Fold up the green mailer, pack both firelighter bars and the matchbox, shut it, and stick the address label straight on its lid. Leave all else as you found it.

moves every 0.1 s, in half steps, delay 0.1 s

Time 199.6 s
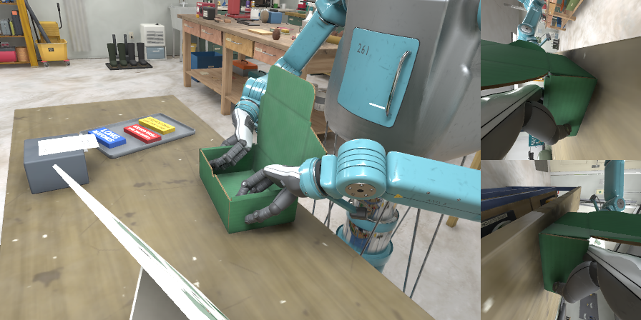C527 R490594427428562470534494406003t513540622i522558624m504559625e539565530 L508593377436576488534514407014t515465622i521435625m504437626e616561354

hold
R502518506505500496500 L499500498t503480492i500514495m500513494
R500516506505500495500 L499500496503500503500t504477490i500516495m500514494
R500514506505500495500 L501500496505500505500t504475489i499517494m500515493
R500512506507498494500 L500502494506498507500
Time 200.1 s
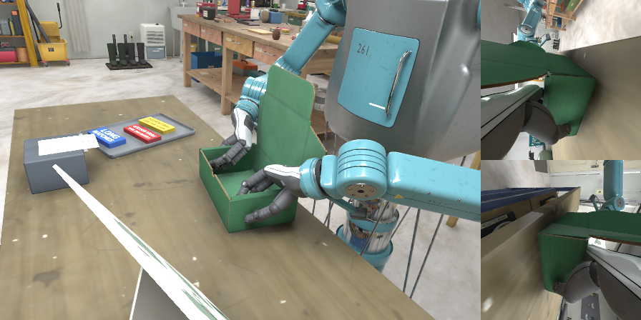C527 R490594427429563470534494406003t513540622i522558624m504559625e539564530 L508593377435575488534515407012t515464622i521436624m504437626e616561354

R502510506506498492500 L501502496506498507500i499516494m501516493
R502510506506498492500 L501502496505498505500
hold
L499500498502500501500
L499500498t506479491
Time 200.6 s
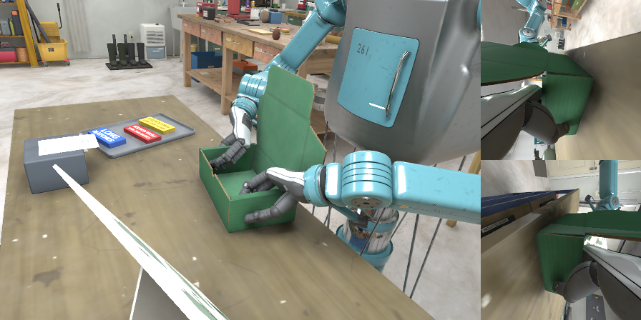C527 R490594427432567470535494406003t513540622i522558624m504559625e536563531 L509593376432573491534520408009t514461621i521437624m505437626e618561354

hold
hold
L500502500493498504500
L499506502485498506500
L499508502484498511500
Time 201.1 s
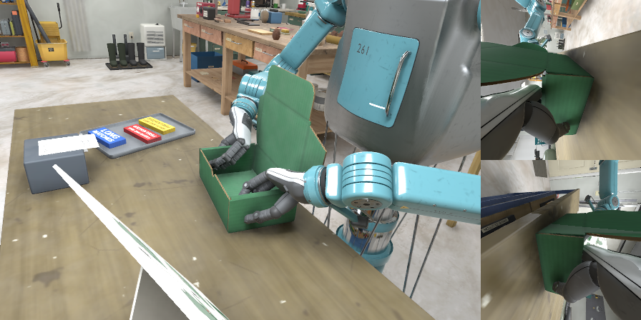C527 R490594427432567470535494406003t513540622i522558624m504559625e536563531 L509593376431572490534519408009t515461621i521438624m505437626e618561354

L498508501487496514500
L498514501490496517500
L498520499495496518500
L498526499497496518500
L498532499495496518500t502478490i499514494m499513494
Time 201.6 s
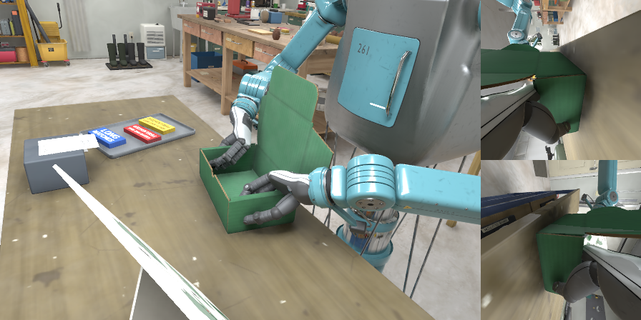C527 R490594427432567471535494406003t513540622i522558624m504559625e536563531 L508593376424562482534515407007t516461622i521440624m505439626e621562356

L499534498494498516500
hold
hold
L500534500
R499508502 L500532500
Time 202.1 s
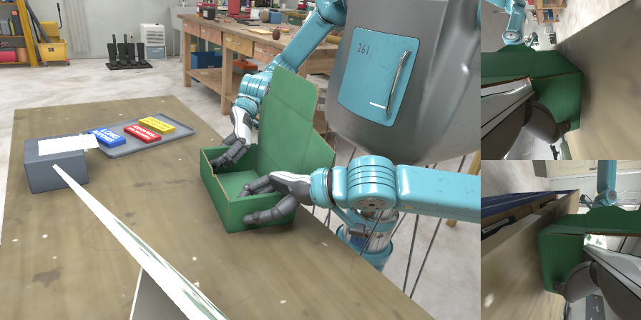C527 R491594427432567470535494406003t513541622i522559624m504559625e536563530 L508593376422558478534511406004t517460621i521442623m504440626e622563357

R499500502 L500520500506498507500
R499488504502500499500 L500504500504498505500
R502478514501500502500 L503486510504500507500
R505472528501498502500t503522490i498484493 L504468522496504509500
R511476541 L509466535492500508500
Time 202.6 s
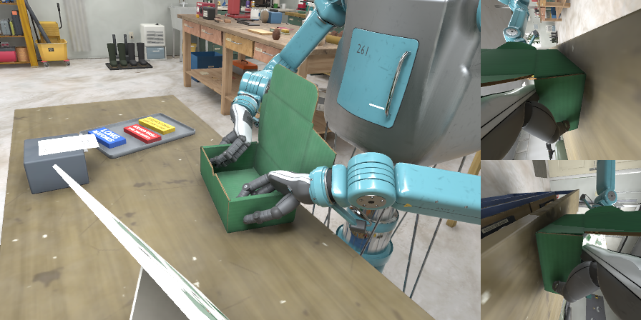C527 R491592428432567471535495407003t514541622i522559624m504560626e536562532 L508593376424561479535513407004t516459621i521441623m503439626e622563357

R510482545500498500500 L514476542
R508486543 L514482544499496502500
R508486543502496499500 L514484544501496502500
R508488537 L515488539501496502500
R508490529t503520491i500485494m501489495 L513490532
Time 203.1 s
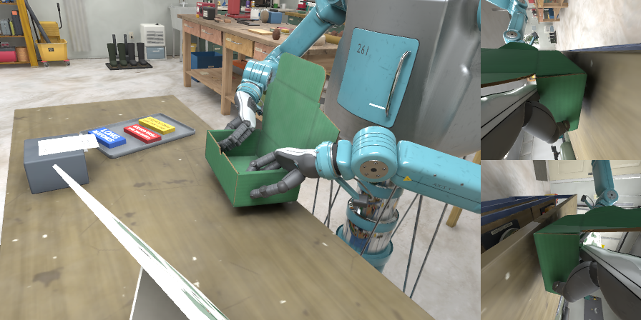C527 R493587438432566469538495407003t513541622i520559624m504559625e536557544 L511586387422559477535511407004t516459621i521441623m503439626e625567363

R505496517t503518492i500486495 L505494519
Rt502514495i500489496m500491497 L502498508500498500500
Rt502514494
hold
Ri500490496
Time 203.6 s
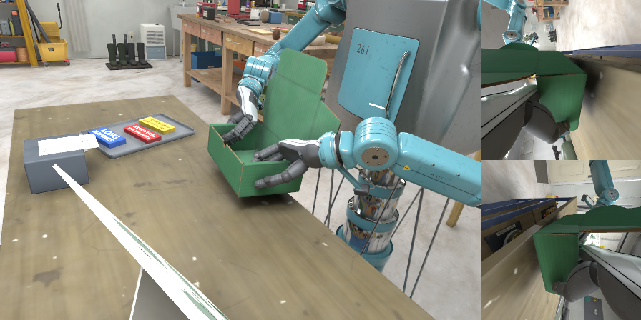C527 R494585442432566468538495408004t513539622i521559624m504559626e536554548 L513584392422558476537510408004t516459621i521441623m503439626e626568367

R500500500
hold
R502498501 L500500500
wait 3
B501497503
B505487514
B511473528
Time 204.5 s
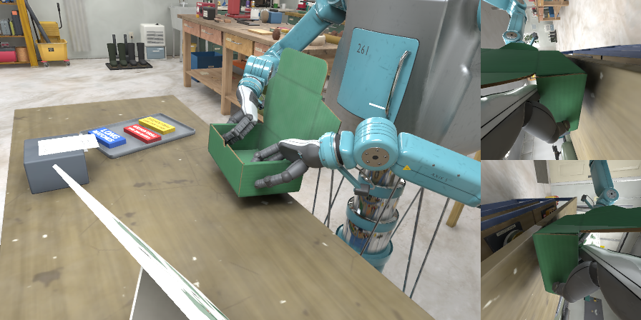C527 R494585442432566468538495408004t513539622i521558624m504559626e536554548 L513584392422558476537511408004t516459621i521441623m503439626e626568368

B516460541
Rt501515494m501492497 B520452550
B522448554
B521449554
B519453550
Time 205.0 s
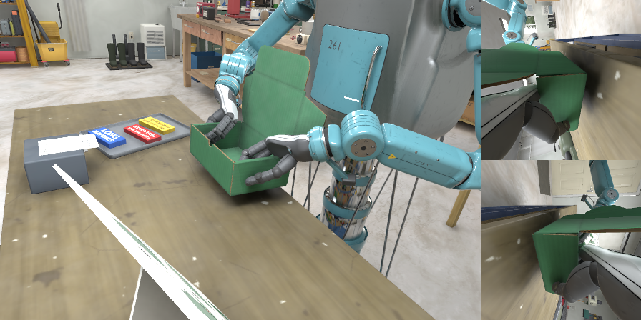C527 R481585441438566458552495415004t513539622i521558624m504559626e505554551 L508584394427558464551511414004t516459621i521441623m503439626e623568388

B516461541
B512472529
B506486515
hold
hold
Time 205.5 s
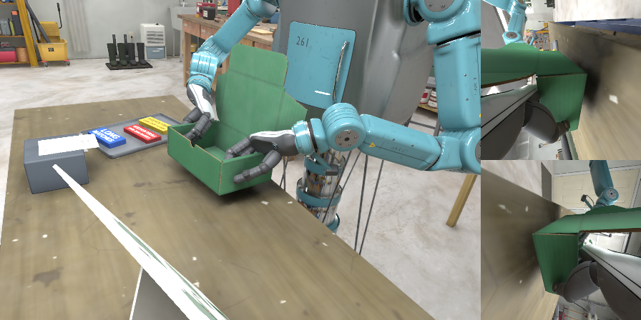C527 R469585438445566450564495423004t513539622i521558624m504559626e479554551 L502584395433559454562510422004t516459621i521441623m503439626e618568405

hold
hold
hold
R500500500
hold
